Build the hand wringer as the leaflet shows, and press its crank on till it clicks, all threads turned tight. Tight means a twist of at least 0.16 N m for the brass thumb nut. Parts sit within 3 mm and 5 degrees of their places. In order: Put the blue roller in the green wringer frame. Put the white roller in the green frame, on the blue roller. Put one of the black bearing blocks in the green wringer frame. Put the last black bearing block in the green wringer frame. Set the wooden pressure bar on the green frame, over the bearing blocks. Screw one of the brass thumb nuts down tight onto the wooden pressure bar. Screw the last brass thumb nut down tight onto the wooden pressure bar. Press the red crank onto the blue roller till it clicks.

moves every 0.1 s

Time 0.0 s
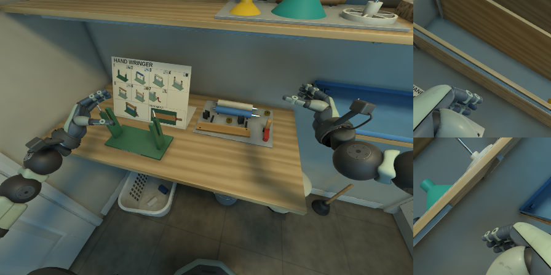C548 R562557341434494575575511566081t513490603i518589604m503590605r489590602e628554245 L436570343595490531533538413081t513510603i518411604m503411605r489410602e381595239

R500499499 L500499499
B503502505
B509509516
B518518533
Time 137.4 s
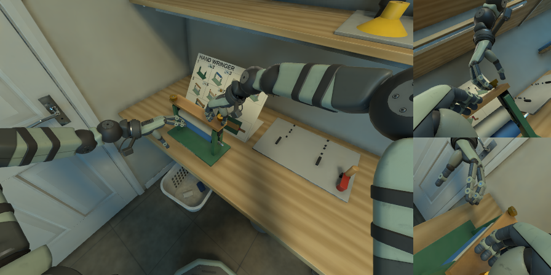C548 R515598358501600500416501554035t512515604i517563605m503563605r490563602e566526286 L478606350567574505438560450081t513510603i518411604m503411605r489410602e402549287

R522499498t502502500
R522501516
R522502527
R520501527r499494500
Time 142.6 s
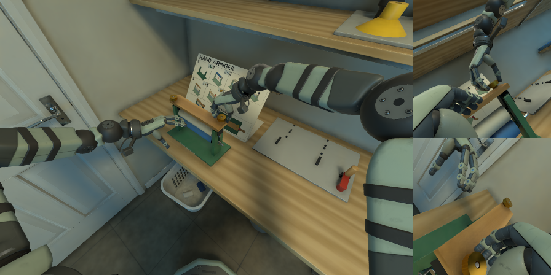C548 R519599365500600499416501555035t513516605i518563606m503563605r489563602e568530288 L478606350567574505438560450081t513510603i518411604m503411605r489410602e401549287

hold
hold
hold
hold
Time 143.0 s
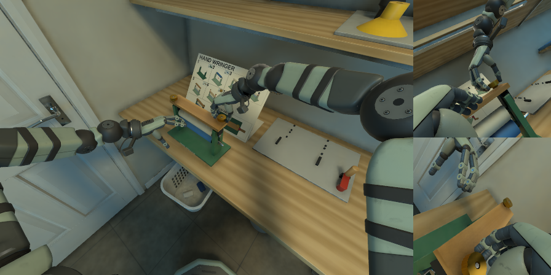C548 R519599365500600499416501554035t513516605i518563606m503563605r489563602e568530288 L478606350567574505438560450081t513510603i518411604m503411605r489410602e401549287

hold
R501499499
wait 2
R487499489
R478499480500499500500
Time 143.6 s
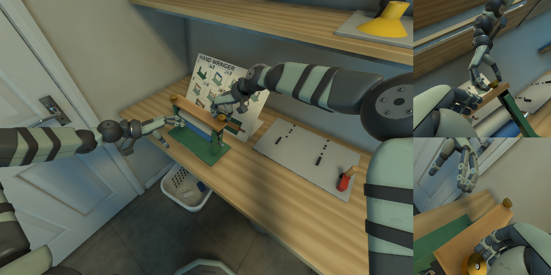C548 R517599363500600499416501555035t513515605i518563606m503563605r489563602e567529288 L477607350567574505438560450081t513510603i518411604m503411605r489410602e401549287

R490498476
R512499481
R523499498
R522500515
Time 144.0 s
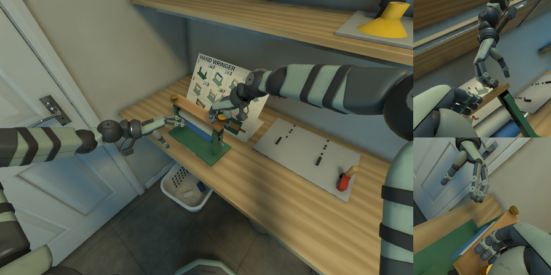C548 R518598357500600500415500553035t513516605i518563606m503563605r490566602e570526285 L478606350567574505438560450081t513510603i518411604m503411605r489410602e402549287

R521501526
R519501527m500497500r500494499
R504501522
R487501512r500499500
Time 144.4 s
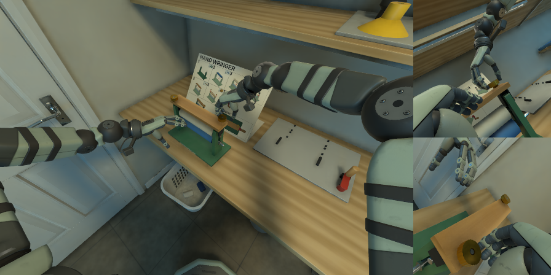C548 R523599367500600499416501554035t513516605i518564606m504563605r490563602e569532289 L478607350567574505438560450081t513510603i518411604m503411605r489410602e402549287

R473499488
R472499466
R488498461
R510498473t504506500
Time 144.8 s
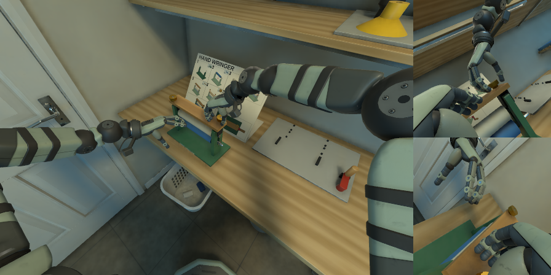C548 R514599359501600499416501554036t512514605i518563606m504563605r490563602e566527286 L478606349567574505438560450081t513510603i518411604m503411605r489410602e401549286

R522499498t501502500
R521501517
R521501527
R520501528m499500500
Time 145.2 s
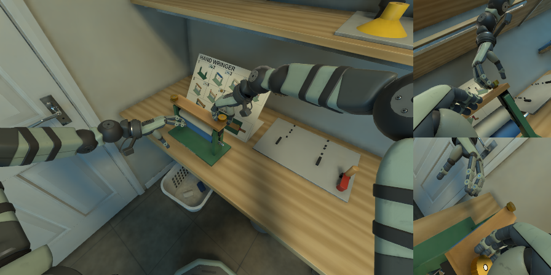C548 R521598362500600499415501553037t513516605i518563606m505567606r490565602e570529287 L478607350567574505438560450081t513510603i518411604m503411605r489410602e402549287

R506501522m499495499
R490500514
R486499496
R492499483
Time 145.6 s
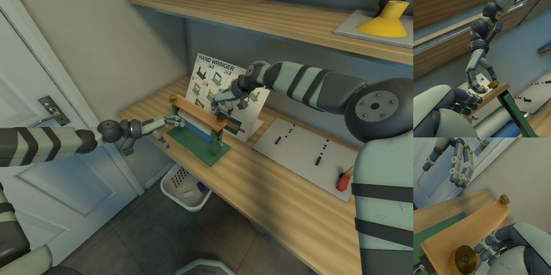C548 R519599368500600499416501554034t512516605i518563606m503562605r490563602e565533290 L477607350567574505438560450081t513510603i518411604m503411605r489410602e401549286

R499498484m500501500
R502498492
hold
hold
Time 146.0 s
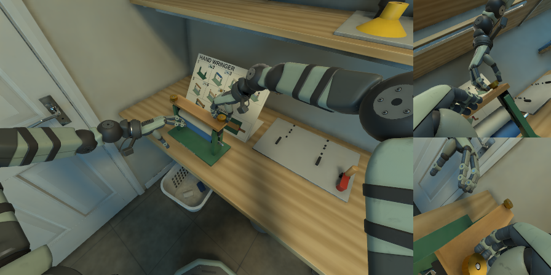C548 R519598364500600499416501554034t513516605i518563606m503563605r490563602e567530289 L478606350567574505438560450081t513510603i518411604m503411605r489410602e401549287

hold
hold
R500499498501502500500t500504500i500496500m500496500r500497500
R501499499501503500500t500505500i500494500m500495500r500495500
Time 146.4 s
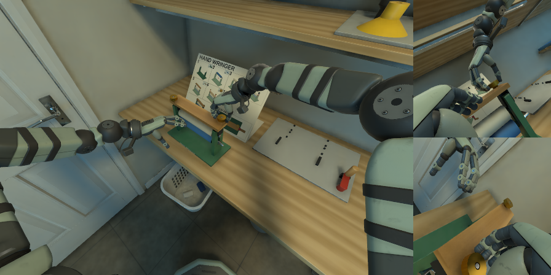C548 R519599364500600499416501555033t513516605i518562606m503563605r490562602e567530288 L478606350567574505438560450081t513510603i518411604m503411605r489410602e401549287

R501499499500504500500t500505500i500494500m500495500
R501500499500504500500t500500499i500494500m500495500r500495500
R500500499500503500500i500499500m500495500r500495500
R501500499500504500500m500495500r500495500
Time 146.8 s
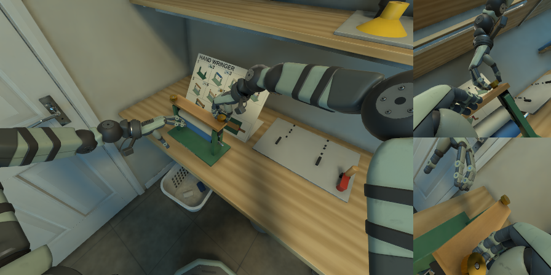C548 R519599365501600500419501559027t512517604i518557606m504557606r490556602e567529288 L477606350567574505438560450081t513510603i518411604m503411605r489410602e401549287

R501499498500507500500t500501500i500498499m500499500r500495500
R501499498500510501500t501513498i500491498m500498499r500495500e501499499
R501499498501513500500t502524494i499485496m500494497
R502499498501515500500t503528492i499484495m500492497
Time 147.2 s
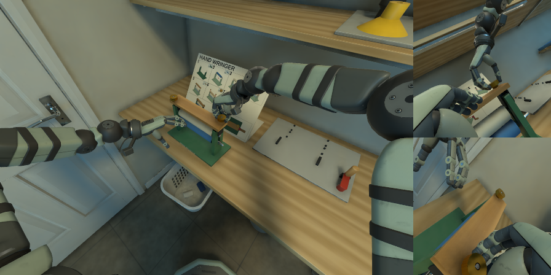C548 R519599364500600499426500567025t512518604i518555605m503556606r490551602e567527286 L478606350567574505438560450081t513510603i518411604m503411605r489410602e402549287

R501499499500516500500t503521494i499487496m500493497
R502499500500517500500t504523493i499485495m500491497r500499500
R502499500500517500500t506526491i499484494m501490496
R502499500500517500500t508529490i499483494m501489496r500499500
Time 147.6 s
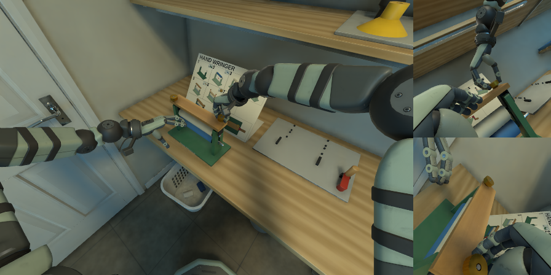C548 R519599364500600500446500584023t508520604i518554605m503556606r490549602e564524284 L478606350567574505438560450081t513510603i518411604m503411605r489410602e402549287

R503499500500513500500t509530489i499482493
R503499499501509500500m500488495
R503499499500507500500t510530488
R503499499500506500500
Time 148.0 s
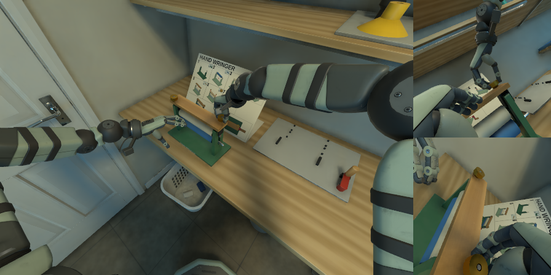C548 R519599364500600500457500590022t508520604i519553605m504557606r490549602e562523283 L478606350567574505438560450081t513510603i518411604m503411605r489410602e402549287

R503499499500506500500t511529489
R503499500500506500500
R503499500500507500500t512529489m500487495
R503499499500507500500
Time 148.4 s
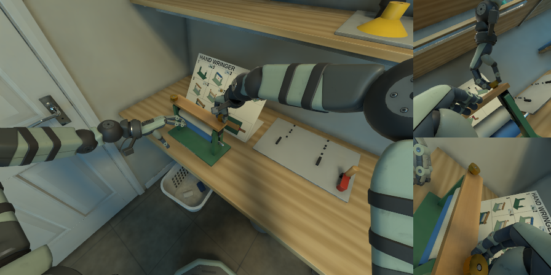C548 R519599364500600500466500594022t509521604i519553605m504557606r490549602e560523283 L478606350567574505438560450081t513510603i518411604m503411605r489410602e402549287

R503499499500506500500
R503499499500506499500
R503499499500507499500t512529488
R504499499500506500500
